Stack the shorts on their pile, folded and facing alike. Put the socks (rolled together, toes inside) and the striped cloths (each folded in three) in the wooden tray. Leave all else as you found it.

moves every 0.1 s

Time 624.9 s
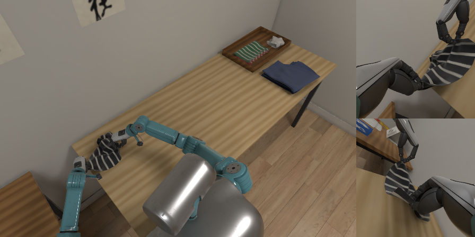C551 R414776432478597498403478493000t515543622i521555625m504555623e514745412 L380771398489596525539527412000t515456622i521443625m504446623e400743293

hold
hold
hold
hold
hold
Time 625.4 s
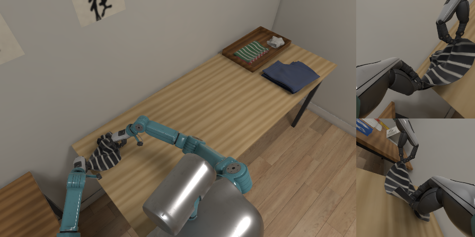C551 R414776432478597498403478493000t515543622i521555625m504555623e514745412 L380771398489596525539527412000t515456622i521443625m504446623e400743293

hold
hold
hold
hold
R500498500 L500498500500500501500
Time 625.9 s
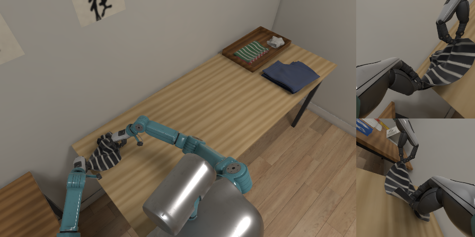C551 R414776432478597498403478493000t515543622i521555625m504555623e514745412 L380771398489596525539527412000t515456622i521443625m504446623e400743293

R501489500500501501500 L501489501501499501500
R502479501500502502500 L501478501502498501500
R503474502500503503500 L502472501502498501500
R502473502500503503500 L502472502502499501500
R502474501500502503500 L502473502502499501500
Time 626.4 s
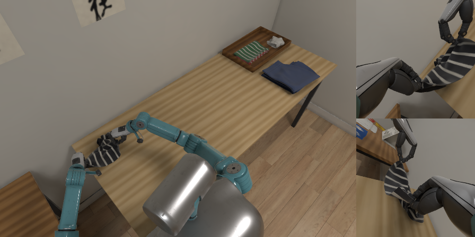C551 R415767433474597499403474496000t515543622i521555625m504555623e516743415 L380762399487595527541530414000t515456622i521443625m504446623e399740294

R502474501500502503500 L502473502502498501500
R503474501500502503500 L502472502502498501500m501502500
R503474502500502502500 L501473502502499501500
R502474502500502502500 L501473502502499501500t502487495
R502473501500503503500 L502473502502498501500
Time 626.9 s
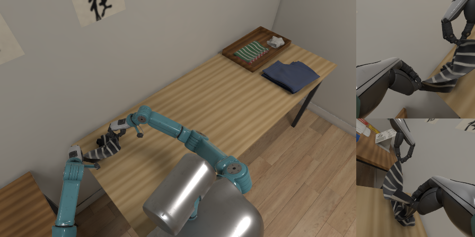C551 R416752433469595500405469500000t515543622i521555625m504555623e517740417 L381746400484594531543534416000t515456622i521443625m505448623e398736297

R502473501500503503500 L502472502502498501500i499512496e497486504
R502474501500502503500 L502473501502499501500t502487494
R503475500500502503500 L502473500502499501500t502486494
R504475499500502503500 L503473499502498501500i500513495m500502499
R504473499500502503500 L504473499502498501500
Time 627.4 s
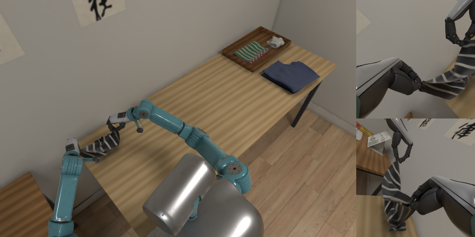C551 R417738434464593502407464504000t515543622i521555625m504555623e518736419 L382731401481592534544538419000t515456622i520443625m505448623e397729299

R504474499500502503500 L504473499502499501500
R504474498500503502500 L504473499502499501500
R504474499500503502500 L503473499502498502500
R504474499500502503500 L503473499502498502500
R504474499500502503500 L504474499502498501500
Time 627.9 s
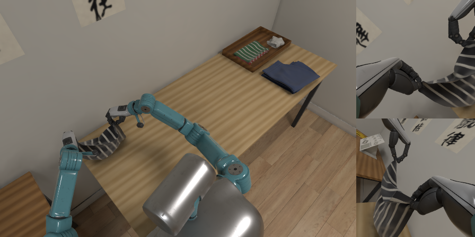C551 R419724433460591503409460508000t515543622i521555625m504555623e518732421 L384717400478590536546543422000t515455622i522443625m505448623e396723302

R504475498501502503500 L504474499502499501500
R504475498501502503500e502488504 L504474499502499501500
R504474499500503503500 L503473499502498501500
R504476499 L503475499502498501500
R503485499500501501500 L502485499
